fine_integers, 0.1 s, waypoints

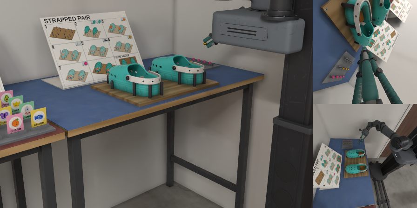R 514 -240 154, 56 60 -56, -39 80 46, 17. Base. Camera -588 1031 449, 71 -63 -32, -66 -75 0
51355,-24023,15433,-2610,22703,7824,1661,0,0,0

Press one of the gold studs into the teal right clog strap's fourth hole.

49207,-22196,15236,-6847,21326,6836,980,1,60,1
